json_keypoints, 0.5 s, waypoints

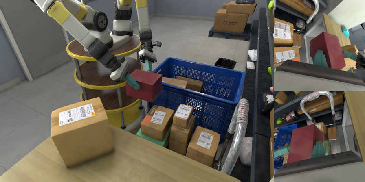R 510 -388 864, 54 32 -78, 20 -95 -25, 0. L 510 -246 854, 43 -67 -61, -36 -75 56, 0. Camera 894 -1003 1343, -43 70 -57, 86 50 -4
{"right": {"points": [445.5, -425.7, 957.5, 508.4, -378.4, 866.3, 512.4, -397.3, 861.4]}, "left": {"points": [458.3, -165.9, 926.6, 506.7, -253.2, 859.2, 513.9, -238.3, 848.0]}}

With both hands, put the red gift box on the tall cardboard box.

{"right": {"points": [425.0, -484.1, 1063.3, 490.8, -438.9, 973.2, 493.5, -458.0, 967.8]}, "left": {"points": [458.8, -240.1, 1036.0, 498.0, -333.3, 970.6, 506.8, -319.3, 959.0]}}
